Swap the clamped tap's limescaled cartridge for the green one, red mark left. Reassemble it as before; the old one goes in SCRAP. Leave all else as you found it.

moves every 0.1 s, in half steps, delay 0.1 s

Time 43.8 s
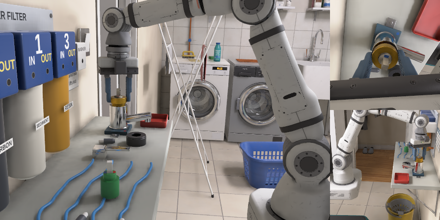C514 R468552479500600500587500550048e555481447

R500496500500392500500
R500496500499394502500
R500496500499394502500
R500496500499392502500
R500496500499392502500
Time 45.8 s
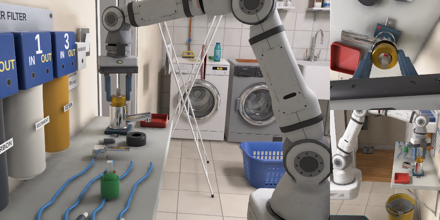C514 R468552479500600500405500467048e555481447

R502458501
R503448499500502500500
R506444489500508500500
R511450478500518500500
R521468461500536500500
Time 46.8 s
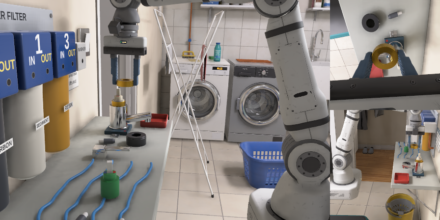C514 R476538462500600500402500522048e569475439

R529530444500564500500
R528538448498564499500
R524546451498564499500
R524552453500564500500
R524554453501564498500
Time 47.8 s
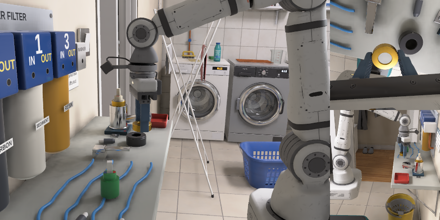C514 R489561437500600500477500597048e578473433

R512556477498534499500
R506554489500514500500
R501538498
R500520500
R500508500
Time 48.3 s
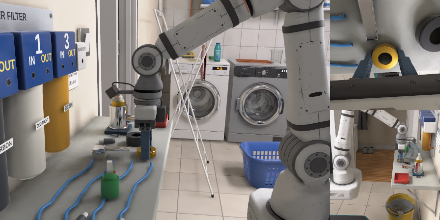C514 R492575431500600500503500600048e576473433

hold
hold
R500500500
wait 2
R500500500
hold
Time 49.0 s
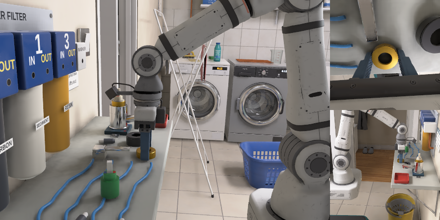C514 R492575431500600500503500600048e576473433

hold
hold
hold
R500500500500500500517
hold
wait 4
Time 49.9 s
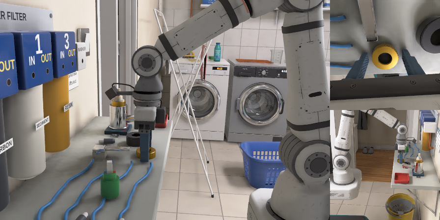C514 R492575431500600500503500600065e576473433

R500498500
R500490500
R502476501
R501452503
R497434509499500502464
R487432532499502508500
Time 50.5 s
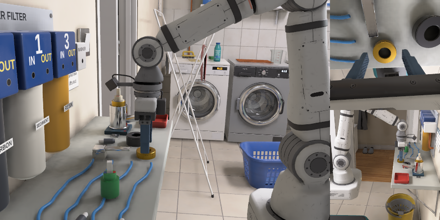C514 R492568432500600500503500600065e578473433

R477436556501502515500
R469442574502502520500
R464446583501502521500
R463448587501502521500
R463448587501502521500
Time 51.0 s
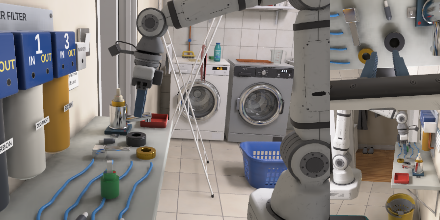C514 R485552449484599500505500600029e584472434

R463448587503502524500
R465450587503502522500
R467450582501502521500
R467458573502502520500
R469484557501502515500
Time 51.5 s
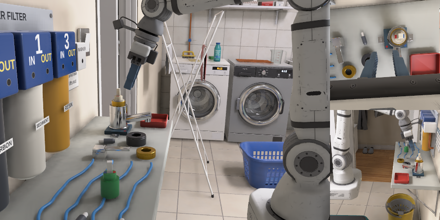C514 R475537474464593502506501600029e583472438

R469510538501502511500
R470534520
R477540507
R483538501502500501500
R487528500
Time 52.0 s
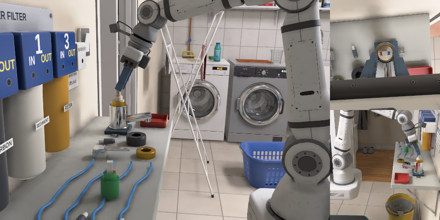C514 R468544479459591502507501600029e577473440

R494514500
hold
hold
R502500501500500500471
hold
R500500500
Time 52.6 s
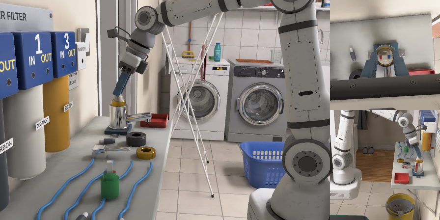C514 R467547479459591503507500600024e575474441

hold
hold
hold
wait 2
R500488500
R500474500
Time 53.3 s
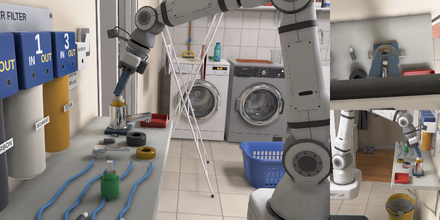C514 R467546479459591503507500600009e575474441

R500456500
R503446499
R503442499
R506438502
R510454508500502500500
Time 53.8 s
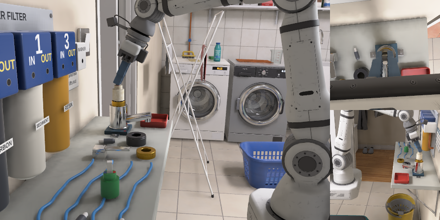C514 R467536479459591503507500600009e577473440

R518478514500506500500
R532506525500510500500
R547530537500514500500
R558548548500516500500
R565554553500518500500
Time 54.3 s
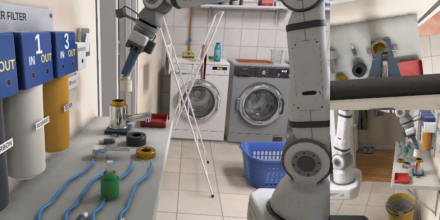C514 R475535486459591506515500599009e583472439

R567556554500518500500
R565554551501518498500
R559550545501516498500
R547544537501514498500
R527536521
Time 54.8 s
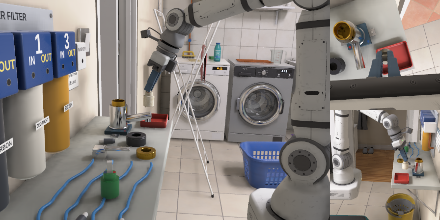C514 R491548498461591512529500596009e588472438

R510528508500504500500
R502516501
R500504500
hold
hold
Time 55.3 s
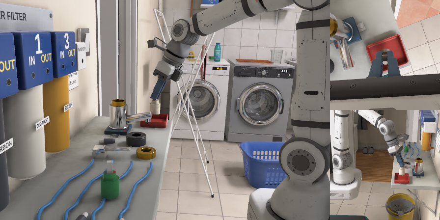C514 R494554501461591514533500594009e588472438

R500512500
R500524500
R500530500
R500528500
R500524500
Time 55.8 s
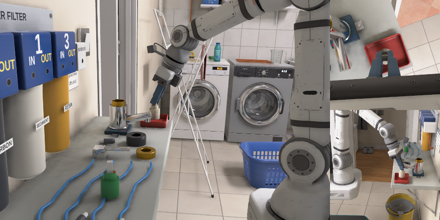C514 R494559501461591513533500594009e587472439

R500516500
R500506500
hold
hold
R500500500500500500500
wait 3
R500500500500500500517
hold
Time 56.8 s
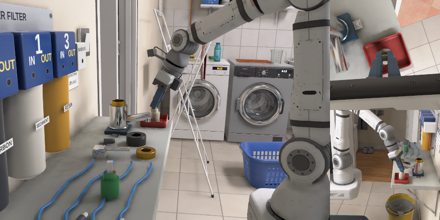C514 R494561501461591514533500594009e586472440

hold
hold
hold
hold
R502496501
R507488498
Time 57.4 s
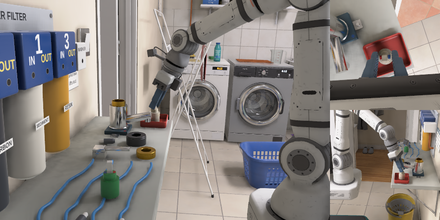C514 R494561501461591514533500594026e586472440

R511476491499498497504
R515460480
R513456462499496497500
R503470434500494494500
R491486413499490491500
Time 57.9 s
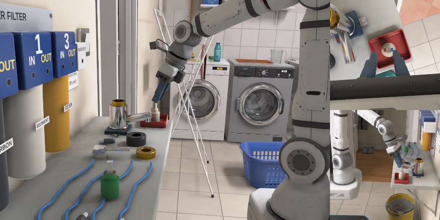C514 R497553495462592512531500595030e593471434

R484494402499488489500
R483494398499488489500
R482494395499488489500
R484492396497488489500
R483494398497488491500
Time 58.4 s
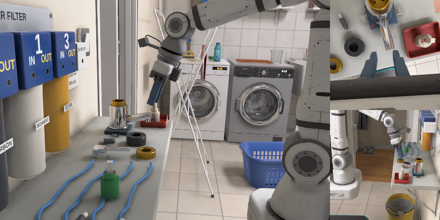C514 R493551471470595509522497598030e596471432

R481494397497486491500
R482494395497486489500
R482494395497488489500
R482494395497488489500
R481494397497488489500
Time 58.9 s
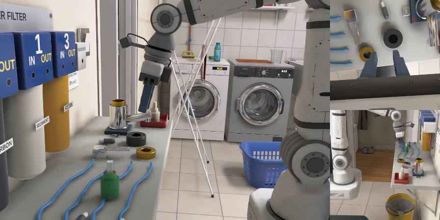C514 R489549443478597505511497599030e593471433

R481494397497488489500
R484494396497488489500
R482494395497486491500
R481494397497486491500
R481492397497488489500
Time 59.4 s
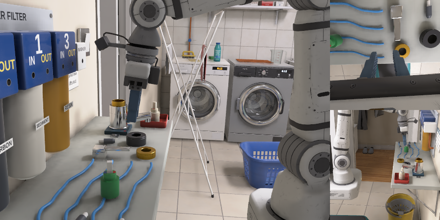C514 R484547412488599502498498600030e579473429

R481492397497488489500
R483494398497488489500
R484496406497490491500
R487498424498490493500
R492506447499492496500
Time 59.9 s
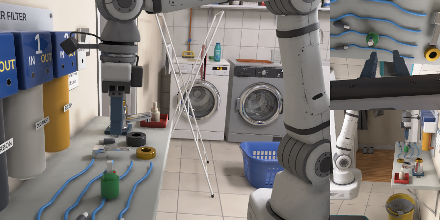C514 R479546388498600500488499599030e568476422

R496516473
R499520491498500499500
hold
hold
hold
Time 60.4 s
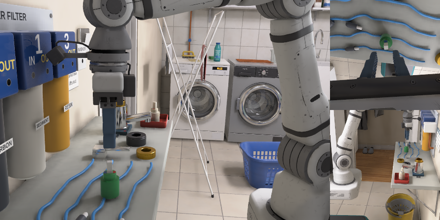C514 R478549381500600500485500599030e563477419

R499514502500498500496
R497530503
R497546503
R497554503
R499550502
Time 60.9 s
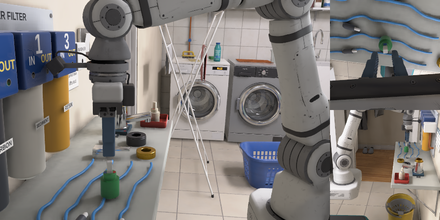C514 R478556381500600500484500599026e562478418

R500536500
R500516500500498500500
R500506500
R500500500
R500498500500500500474
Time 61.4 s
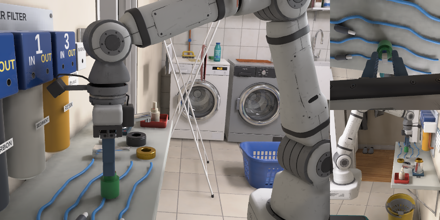C514 R478563382500600500483500599026e560479418

R500498500
hold
hold
hold
hold
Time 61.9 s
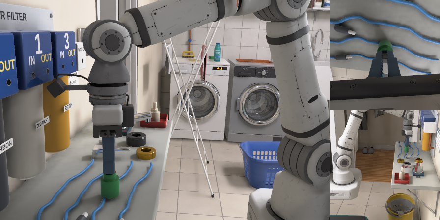C514 R478563382500600500483500599009e560479418

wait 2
R500486500
R501472503500502500500
R503458518500510500500
R505454537500520500500
R508460566500534500500
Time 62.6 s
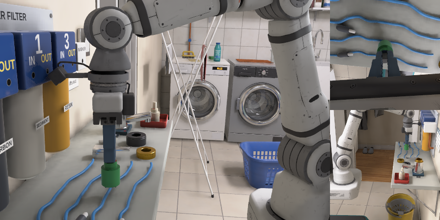C514 R478556384500600500488500599009e562478419

R510472590500546500500
R511476602500552500500
R510478604501554498500
R510478604503556499500
R508478604502556501500
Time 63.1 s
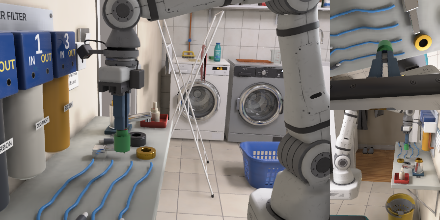C514 R481548411500600499537500593009e572474428

R504476604502554501500
R497476604500554500500
R489478604501556498500
R485478604503556499500
R477480602502556501500
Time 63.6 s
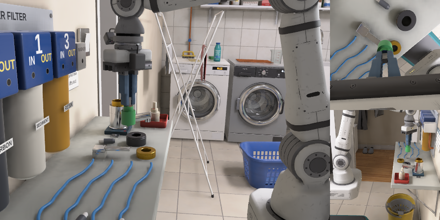C514 R480543437500600499575500567009e573474433

R473478601500554500500
R471478602500554500500
R469478601502554501500
R470478598502554501500
R472482592502550501500
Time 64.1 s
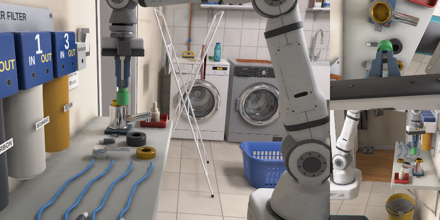C514 R473537464500600499598500522009e565476440

R477488577500540500500
R484494556500530500500
R491508528500516500500
R496518511502506501500
R499516502
